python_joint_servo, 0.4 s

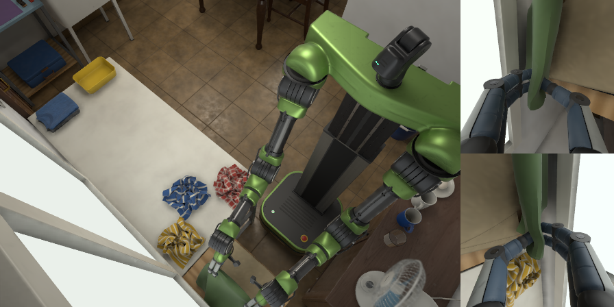R joints -12 26 70 5 -97 5, 700 -81 415, 62 15 -77, 78 4 63, 3, tips 0 -9 142, 12 11 145, -12 12 145. L joints -8 25 71 5 -97 1, 700 114 415, 62 -15 -77, -78 5 -63, 3, tips 0 8 141, 12 -12 145, -12 -11 145. Torso joints 787. Base. Camera 707 70 1827, -29 -31 -91, -68 73 -3
right.servo_j([-0.201, 0.458, 1.224, 0.093, -1.687, 0.084])
right.gripper.move(0.003)
right.move_thumb(0.000, -0.009, 0.142)
right.move_index(0.012, 0.011, 0.145)
right.move_middle(-0.012, 0.012, 0.145)
left.servo_j([-0.142, 0.443, 1.247, 0.091, -1.700, 0.020])
left.gripper.move(0.003)
left.move_thumb(0.000, 0.008, 0.141)
left.move_index(0.012, -0.012, 0.145)
left.move_middle(-0.012, -0.011, 0.145)
torso.move(0.787)
base.move(0.000, 0.000, 0.000)

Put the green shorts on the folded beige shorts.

right.servo_j([-0.203, 0.423, 1.249, 0.098, -1.690, 0.086])
right.gripper.move(0.000)
right.move_thumb(0.000, 0.008, 0.133)
right.move_index(0.012, -0.006, 0.138)
right.move_middle(-0.012, -0.005, 0.138)
left.servo_j([-0.142, 0.409, 1.271, 0.099, -1.704, 0.022])
left.gripper.move(0.000)
left.move_thumb(0.000, -0.008, 0.132)
left.move_index(0.012, 0.004, 0.138)
left.move_middle(-0.012, 0.004, 0.138)
